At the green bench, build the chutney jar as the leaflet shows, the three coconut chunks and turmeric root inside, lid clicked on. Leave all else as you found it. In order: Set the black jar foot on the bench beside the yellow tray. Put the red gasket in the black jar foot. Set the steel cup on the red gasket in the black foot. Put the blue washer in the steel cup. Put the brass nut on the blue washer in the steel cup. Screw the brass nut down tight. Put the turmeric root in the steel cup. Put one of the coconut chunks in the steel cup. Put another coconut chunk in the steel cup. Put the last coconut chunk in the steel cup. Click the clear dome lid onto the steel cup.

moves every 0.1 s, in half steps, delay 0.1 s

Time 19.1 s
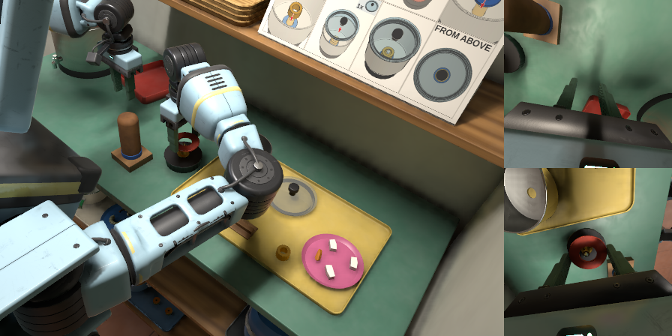C545 R480672440500600499440499420067e513631373 L433667478501600500422501563039e357618481

L456500536
L478500519
L494500506501500502500
hold
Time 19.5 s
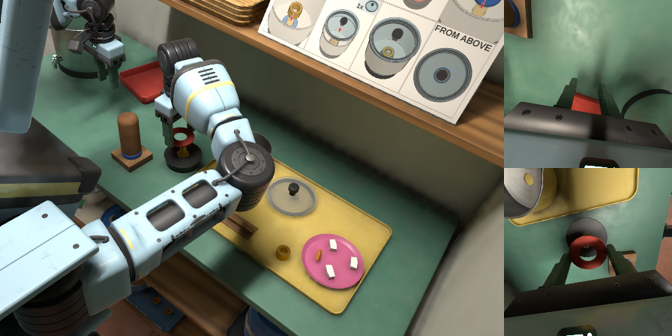C545 R477672443500600500440500420067e510631376 L423667486501600500422501563039e346620481

hold
L500500500
hold
R501500502
hold
R500504500
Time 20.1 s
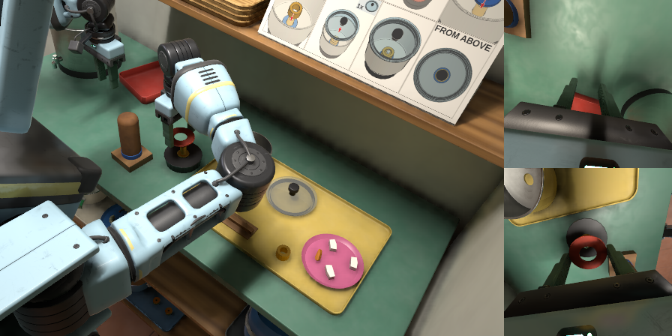C545 R477672443500600500440500420067e510631376 L423667486500600500422500563039e347620481

R505524497
R511544496
R510546497
R502540499
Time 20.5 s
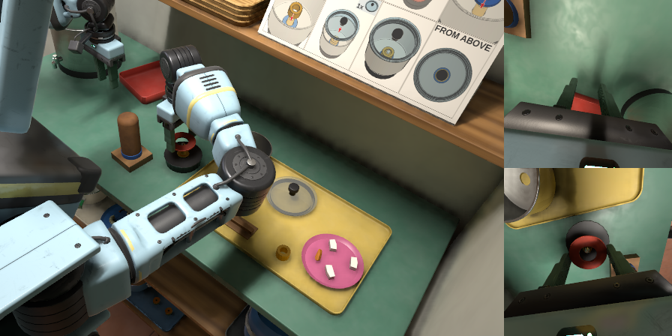C545 R479677443500600500440500420067e511633375 L423667486500600500422500563039e347620481

R500532500
R500524500500500500510
R500512500500500500509
R500504500
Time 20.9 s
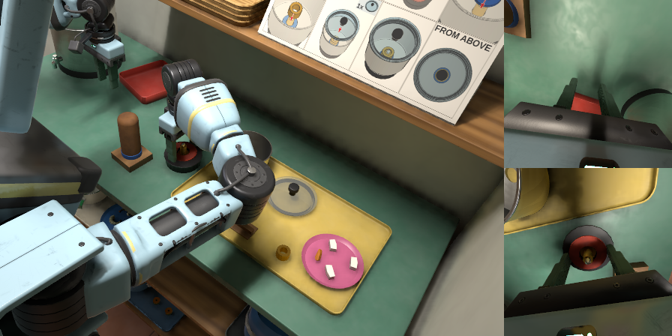C545 R479684442500600500440500420071e511638374 L423667486500600500422500563039e347620481

hold
hold
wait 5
R502474499e503480501
R505448497500500500478e504466500
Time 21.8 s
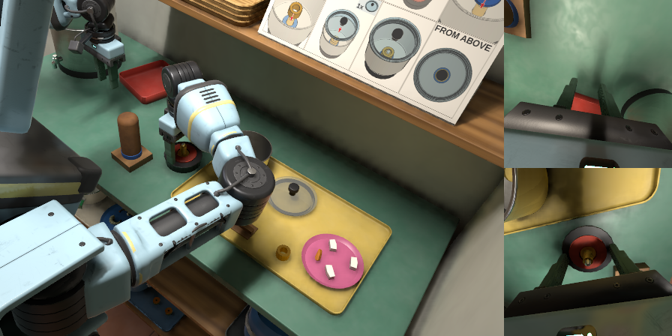C545 R479684442500600500440500420076e511638374 L423667486500600500422500563039e347620481

R524430489502500499500
R547428477505500497465
R569440467506500494500
R582456462506500494492
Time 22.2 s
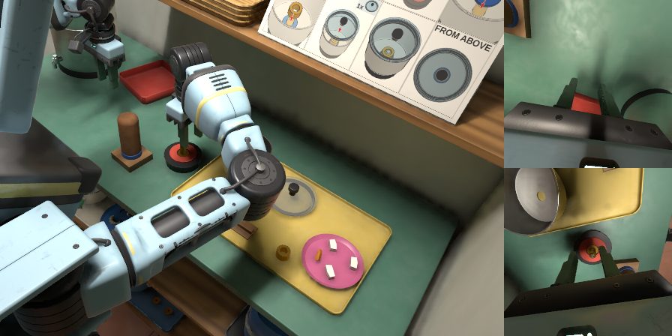C545 R486669439501600503440503420034e515630371 L423667486500600500422500563039e347620481

R588468461506500494500
R586474462506500494500e537486434
R569482467506500494500e527488449
R547488477e519494460
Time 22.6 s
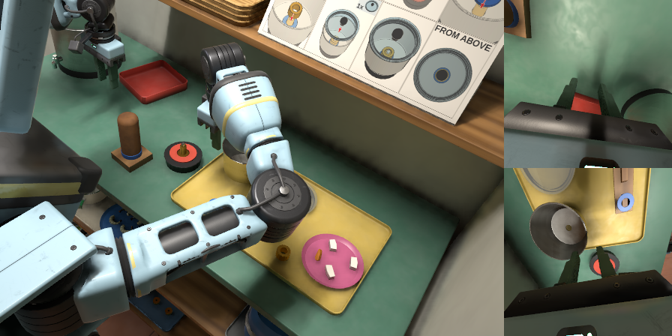C545 R505663430505600508440509421032e523627358 L423666486500600500422500563039e347620481

R526494488502500499500
hold
hold
hold
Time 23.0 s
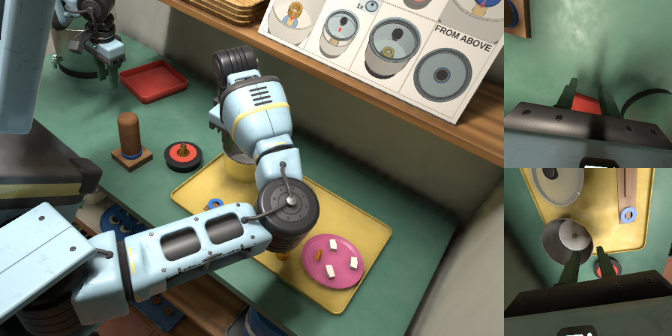C545 R509661428506599509440511421032e526626352 L423667486500600500422500563039e347620481

hold
R503526496500500500496
R504552495
R504562495
R501558497
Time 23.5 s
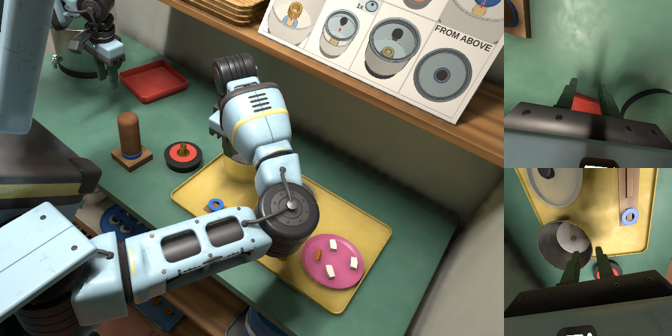C545 R510667428506599509440511421028e527629351 L423667486500600500422500563039e347620481

R500552500
R500542500
R500524500
hold
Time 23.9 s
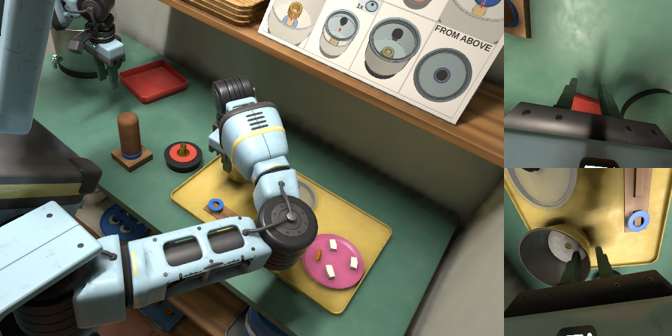C545 R510678427507599509440511421028e527635350 L423667486500600500422500563039e347620481

R500500500
R500500500500500500472
hold
hold
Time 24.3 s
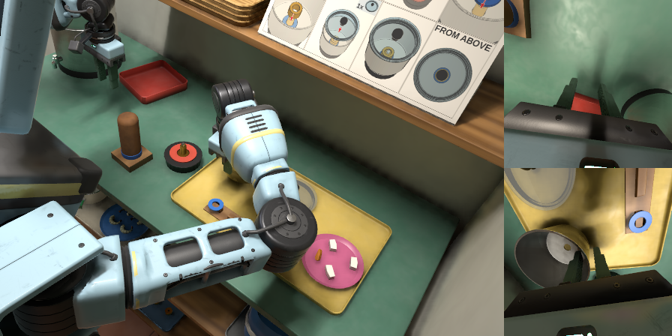C545 R510679427507599509440511421014e527636350 L423667486500600500422500563039e347620481

hold
R500496500
R496472500
R486446499
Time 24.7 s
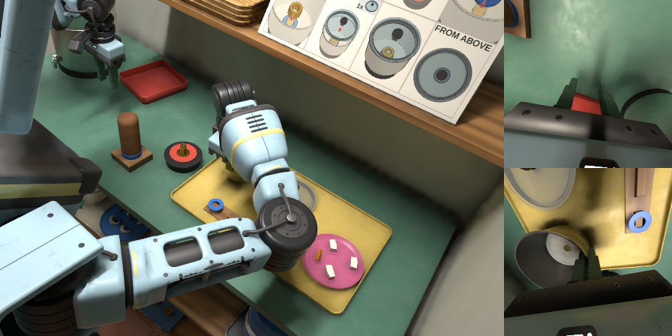C545 R510679427506599509440511421004e527635350 L423667486500600500422500563039e347620481

R456436499e494464517
R427438499e487462530
R406446499e484466534
R401458498e481456536
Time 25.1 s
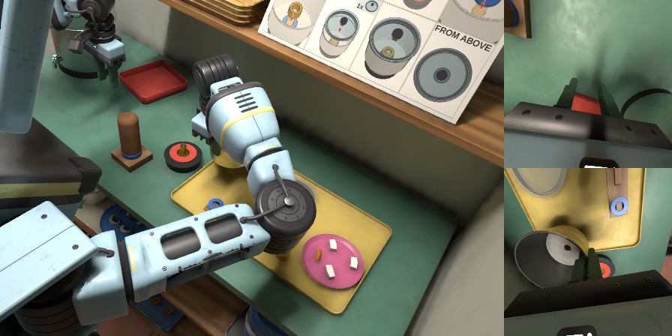C545 R498665427507599509440511421004e525629354 L423666486500600500422500563039e347620481

R398470497e476460540
R401480498e470470546
R417490498e474484540
R443494500502500499500e480492529
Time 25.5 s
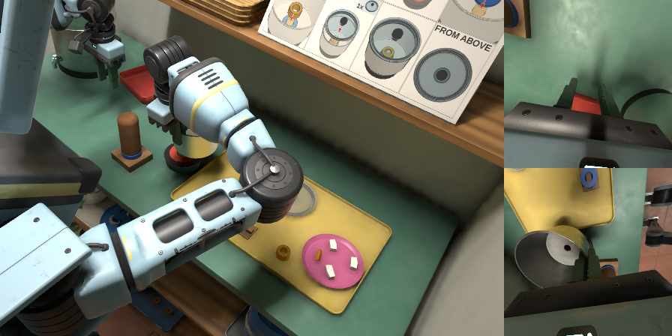C545 R476659427507599509440511421004e520621363 L423666486500600500422500563039e347620481

R470500498
hold
hold
hold
hold
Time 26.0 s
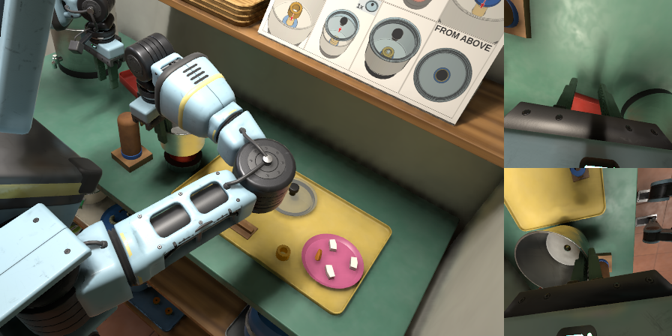C545 R471659427507599509440511421004e517620367 L423667486500600500422500563039e347620481

R500508512
R499518523
R499522523
R500522516
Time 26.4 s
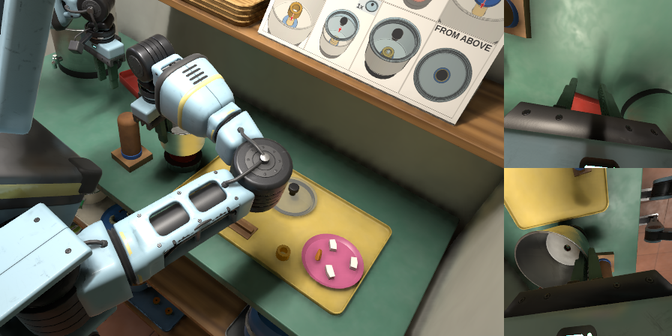C545 R470662430507599509440511421004e516621368 L423667486500600500422500563039e347620481

R499522507
R499522503
R500522500
R500524500
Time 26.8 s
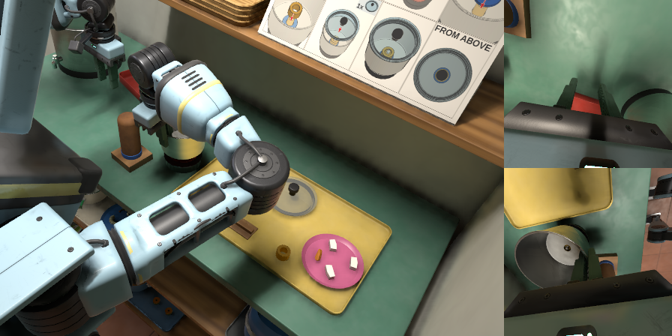C545 R470667431507599509440511421004e516624369 L423667486500600500422500563039e347620481

R500524500
R500524500500500500516
R500516500
hold
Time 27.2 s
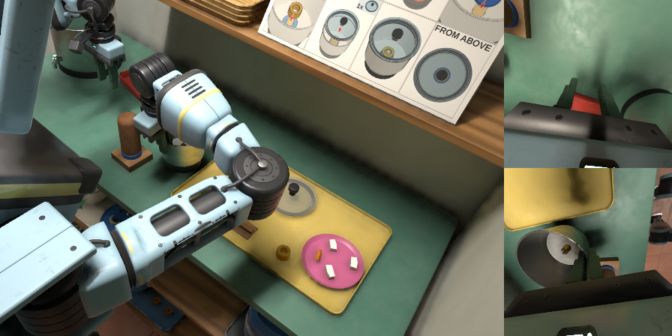C545 R470672431507599509440511421014e516627369 L423667486500600500422500563039e347620481

hold
hold
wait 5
R498476496
R500452491500500500512
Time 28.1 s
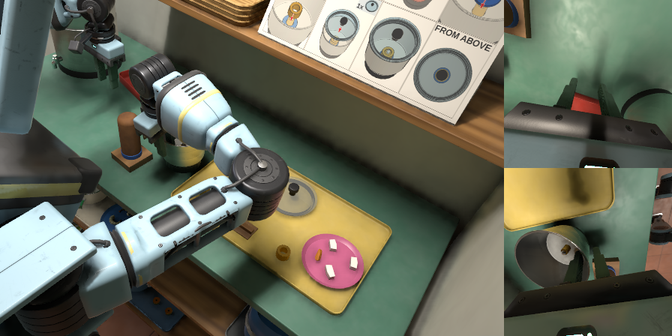C545 R470672431507599509440511421020e516628369 L423667486500600500422500563039e347620481

R517444477498500501500
R538450461496500502525e527474458
R559474449496500505500e539488438
R571502443493500504507e544508426
